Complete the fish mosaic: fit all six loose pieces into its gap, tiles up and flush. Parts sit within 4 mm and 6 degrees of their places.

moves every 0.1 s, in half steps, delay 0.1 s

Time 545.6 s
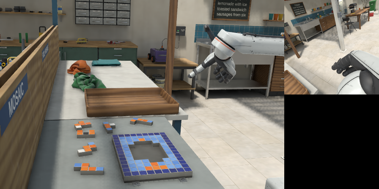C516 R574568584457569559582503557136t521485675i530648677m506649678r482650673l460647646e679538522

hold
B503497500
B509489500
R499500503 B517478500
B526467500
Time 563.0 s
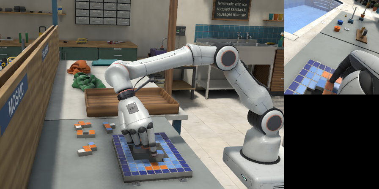C516 R513620500532594515521509403027t520533676i521599677m509564589r485561579l469559572e581541544

hold
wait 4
R503498501500498500500
hold
hold
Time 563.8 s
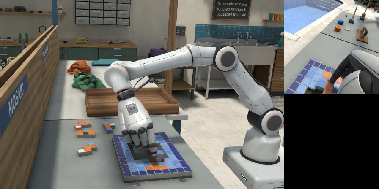C516 R513621500533593515521509403027t520533676i521599677m509564589r485561579l469559572e580542544

R503498501
hold
R501504502
R501514502502502499500
R501518502
R501516502
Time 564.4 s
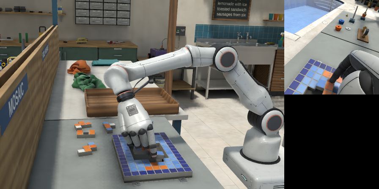C516 R513622500533593516521509403027t520533676i521599677m509564589r485561579l469559572e580542544

R503510501
hold
R506500498
R510498497
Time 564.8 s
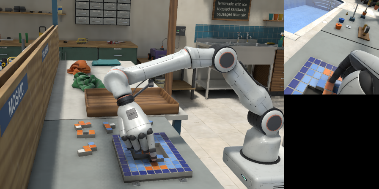C516 R513625500533593516520510403027t520533676i521599677m509564589r485561579l469559572e579543544

R508500498499500498500
R502502499496500493500i505474493
R499504503493500490500
R497506503492500488500
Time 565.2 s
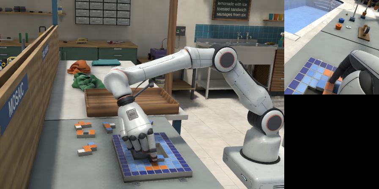C516 R513625499535593515521508402027t520532676i521598677m509564589r485561579l469559572e579543544

R499508503492500488500
R499510504492498488500
R499508503495498491500
R500506500498500494500
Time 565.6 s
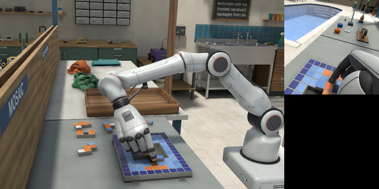C516 R512626500542590510521501402028t521532676i523597678m509564589r485561579l469559572e574548544

hold
hold
Rt501530492i502475493
Rt500516497i501487497
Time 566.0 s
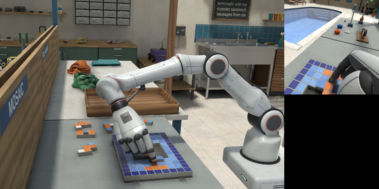C516 R512627500544589509521500402028t521532677i523597678m509564589r485561579l469559572e572550544

Rt500499500i501500500
Ri501501500
Rt500499500i501502500
Rt500499500i500502500
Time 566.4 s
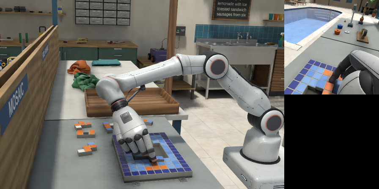C516 R512627500544589509521500402031t521529677i522599678m509564589r485561579l469559572e572550544

Rt500498500i500503500
Rt500493500i499510501m500498506r500498505l501498504
Rt500493500i499513501m500497510l500498504
Ri499513500m500498511r500497509l501497508
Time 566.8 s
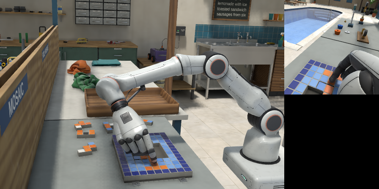C516 R512627500544589509521500402033t521528677i522601678m509564589r485561580l469559572e572550544

Ri499510500m500500509r500499506l500499505
R503500501r500500505l501500504
Ri499503500m500500503r500500503l501500502
Ri499501500m500500502r500500503l501499503
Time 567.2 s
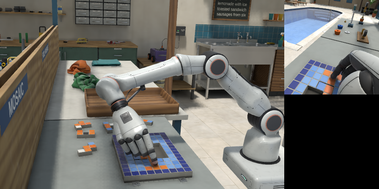C516 R512627500544589509521499402046t521522677i521616678m509562603r486558589l469556581e572550544

Ri499500500l501500502
Ri500499500r500499502l501500502
Ri500498500
Ri500497500
R499492504500504500500
R495480510500512500500i500496499
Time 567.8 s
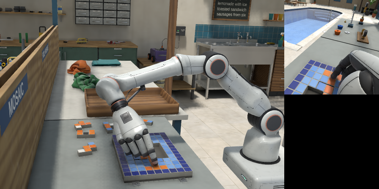C516 R513627500545589509521499402046t521521677i521615678m509562605r486557593l470556584e572550544

R483470518500522500500i500497500
R465466528501532502500i500499500
R454472535501536502500
R449476539499536503500
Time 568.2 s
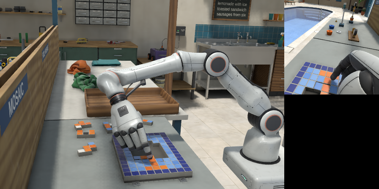C516 R508622503546589502506500400044t521521677i521611678m509562605r486557594l470556584e573548548

R447484540499536503500
R447488540499536503500
R447490540499536503500
R447492538501536502500
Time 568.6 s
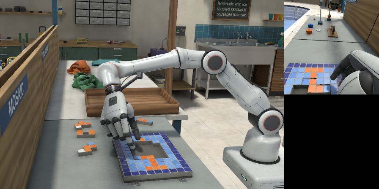C516 R496618510544589490478499402044t521521677i521611678m509562605r486557594l470556584e573547554

R447494538501538502500
R447496538499538503500
R447496538499536503500
R449498537501536504500
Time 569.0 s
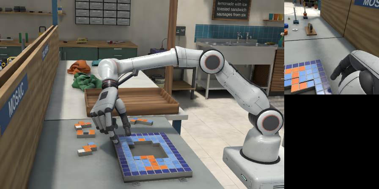C516 R484617517540589478452499412044t521521677i521611678m509562605r486557594l470556584e573548559

R449500537501538504500
R448500535501538504500
R446502536501536502500
R446504534501536502500
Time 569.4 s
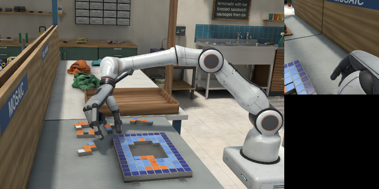C516 R471617525532589468430500428044t521521677i521611678m509562605r486557594l470556584e573548563

R448508533501538504500
R447510531501538504500
R455514523501534504500
R468518510501526504500
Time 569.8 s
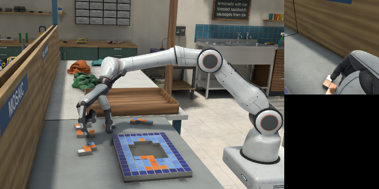C516 R459619532522589461413500450044t521521677i521611678m509562605r486557594l470556584e573548565

R484512503501516504500
R496504499
R499500498
R502500499
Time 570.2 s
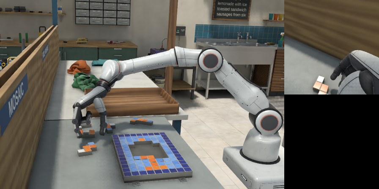C516 R453622533516589458408499462044t521521677i521611678m509562605r486557594l470556584e573547565

hold
hold
R502514485
R502528472
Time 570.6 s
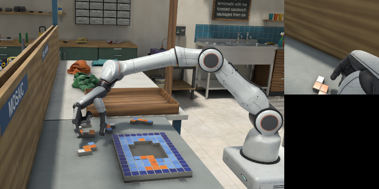C516 R453622533516590459408498462044t521521677i521611678m509562605r486557594l470556584e574547565

R502536474
R502532485
R502530493
R501528497
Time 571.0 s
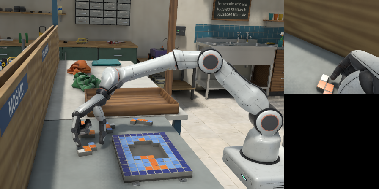C516 R453630528516590459408499462044t521521677i521611678m509562605r486557594l470556584e572548563

R503522501
R503518501
hold
hold
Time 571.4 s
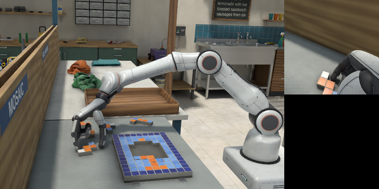C516 R453633528516590459408499462043t523522677i521611678m509562605r486557594l470556584e572549563

Rt498500500
hold
Rt497500500
R504498499
R504490499t497502500i500497500
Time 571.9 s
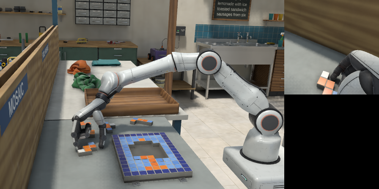C516 R453634528517590459408500462043t523522677i521611678m509562605r486557594l470556584e571550563

R503488501499502503500t499504500i500496500
R503492501t501511499i501490499m500500496r500501496l500501497
Rt501500500i500499500m500500501r500500501l500500501
Ri500503500m500500501r500500501l500500501
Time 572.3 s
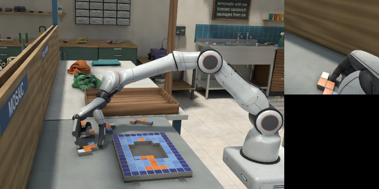C516 R454632528515590459407499463032t521529676i522604677m509562603r486558591l470556583e572549563

Rm500500502
Rt500505500i500496500
Ri500496500
Rt500506500i500496500
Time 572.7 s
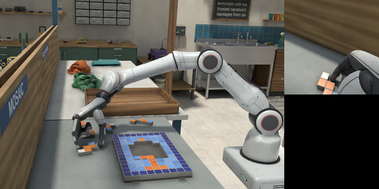C516 R454632528515590458407499463035t521528677i521606678m509562605r486557593l469556585e572548563

Rt500505500i500496500
Rt500504500
Rt500504500i500496500
Rt500504499i500496499
Rt501515497i501485497m500500496r500500497l501500497
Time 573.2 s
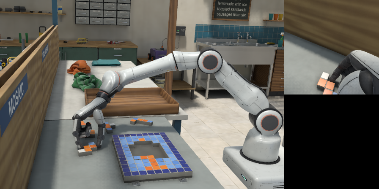C516 R454632528515590458407499463028t521533677i522603678m509562605r486557593l469556585e572548563

Rt502525493i503475494r500500496l501501496
Rt502527492i503473493m500500495r500500496
Rt503528492i504473493m500500495r500500496l501501496
Rt502527493r500500496
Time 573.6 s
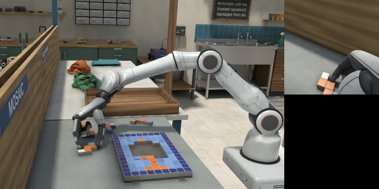C516 R454632528515590458407499463025t521535676i521601678m509562601r486557590l470557581e572548563

Rm500500496r500501496l501501497
Ri503472493m500500496r500501496l500501497
hold
Rm500500496r500501496l500501497
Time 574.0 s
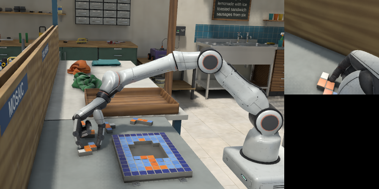C516 R454632528515590458407499463025t521535676i522601678m509562594r486558584l470558576e572548563

hold
Rt503528493m500501497r499501497l500501497
R502498499
Rm500502498r499502499
hold
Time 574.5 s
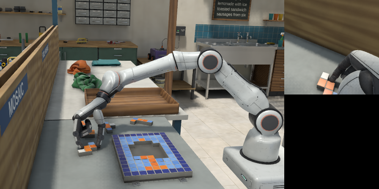C516 R454632528515590458407498463026t521535676i522601678m509563590r486559580l469559572e572548563

hold
R506478498503504501500
R514458498503510501500
R525448494506520505500
R537454491510528505500
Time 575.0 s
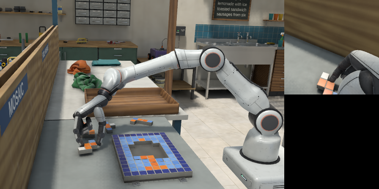C516 R454628527513590459406498466026t521535676i522601678m509564589r485560580l469559572e576545562

R544458486512534505500
R548466485514536504500
R546476488513532502500
R546480488513530500500
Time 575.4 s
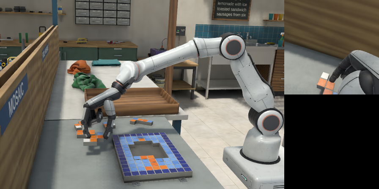C516 R462620525501593464401497490026t521535676i522601678m509564589r485560580l469559572e594531557

R543484489511528501500
R540486487509528501500
R538488488508526500500
R536488489508524500500
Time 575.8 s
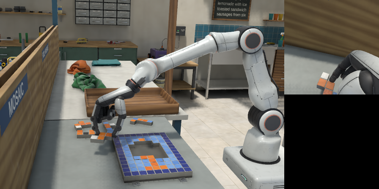C516 R471617523492595471401495512026t521535676i522601678m509564589r485560580l469559572e608524554

R538490488508526500500
R540492487508528498500
R544492486506530498500
R548492487506534500500
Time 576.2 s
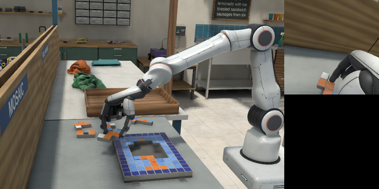C516 R479615521487597477405495531026t521535676i522601678m509564589r485560580l469559572e616522552

R552494486506536500500
R554496485504536501500
R554498485503536501500
R556502485501538502500
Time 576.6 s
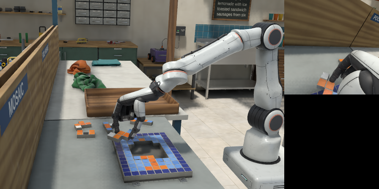C516 R490614518481597484417492555026t521535676i522601678m509564589r485560580l469559572e623520551

R554502485501538502500
R554504485501536502500
R553508483499536503500
R553510483499538503500
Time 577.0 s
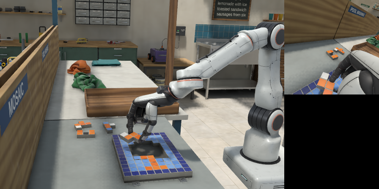C516 R501614515474596491436490576026t521535676i522601678m509564589r485560580l469559572e626520550

R554514485499538504500
R552516486497536505500
R550524486498536507500
R544530486500534506500
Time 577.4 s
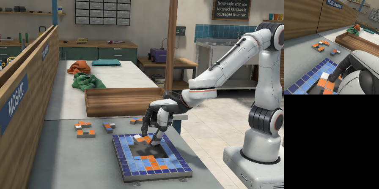C516 R513617512468595497460489591026t521535676i522601678m509564589r485560580l469559572e625521546

R529528491501526504500
R513522496501518502500
R504512501500510500500
R503502501
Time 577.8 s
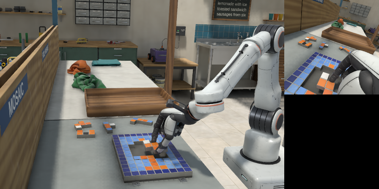C516 R519622510463593504480487597026t521535676i522601678m509564589r485560580l469559572e621522541

hold
hold
hold
hold
R499500504
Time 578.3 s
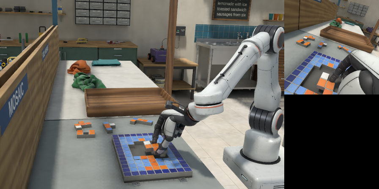C516 R519623510464593505481487597026t521535676i522601678m509564589r485560580l469559572e621522540

hold
hold
hold
R504502499
R507508496
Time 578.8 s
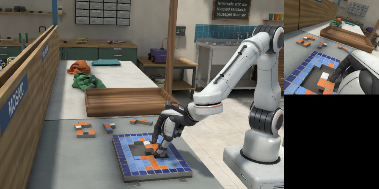C516 R519623510464593505481488597026t521535676i522601678m509564589r485560580l469559572e621522540

R505512496502498499500
R502512499
R502506499
R501500497
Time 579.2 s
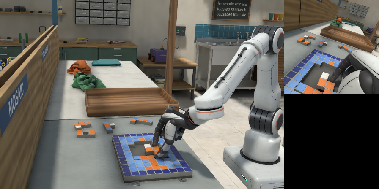C516 R520626509464593506480487597026t521535676i522601678m509564589r485560580l469559572e620523539

R498500492
R495500491498500501500
R499502496494500502500
R504504505491500505500
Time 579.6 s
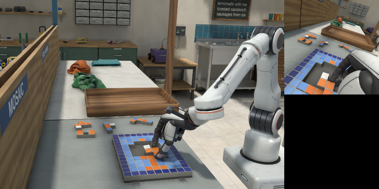C516 R519626507464593504480488597026t521536676i522601678m509564589r485560580l469559572e619523538

R505504509490500507500t504526493r500501499
R505506509490500507500
R504508507490500507500
R504508507490502507500
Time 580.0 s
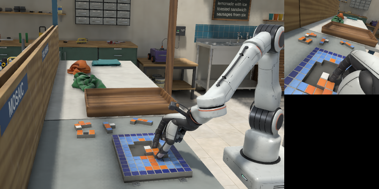C516 R520627508459591497480495598026t523536676i522601678m509564589r486561579l469559572e622522541

hold
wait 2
R501502502
R499500503t501520495i502478495
Rt500507499i500493499
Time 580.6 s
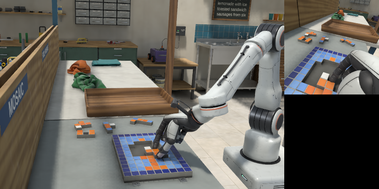C516 R520627508457590493481498598026t523536676i522601678m509564589r486561579l469559572e624521544

Rt500499500i500501500
Rt500499500
Rt500498500i501501500
Rt500497500i501501500
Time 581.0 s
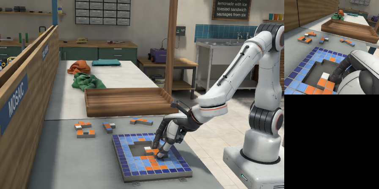C516 R520627508457590494481498598028t523535676i521604678m509564589r486561579l469559572e624521543

Rt500491500i500505500m500499503r500499502l500499502
R501500502t499485500i500509500m500499508
Rt498485500i499506500m500499508r500497508l501497507
Rt497488500i499502500m500500509r500498506l501498504
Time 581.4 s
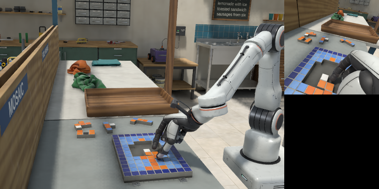C516 R520627508457590494481498598034t524530676i522607678m509563591r486560581l469559573e624521543

Rt497492500m500499508l501498507
Rt498497500m500499506r500500503l501499506
Rm500499504
Rt498499501r500500503
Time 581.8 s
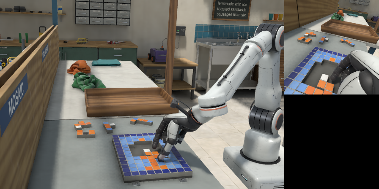C516 R520627509457590494482498598046t522519676i521611678m509562604r486558588l469555582e624521543

Rr500500503l501500501
Rt498500501r500500503
Rt498499500r500500503
R499498504t498499500r500499502
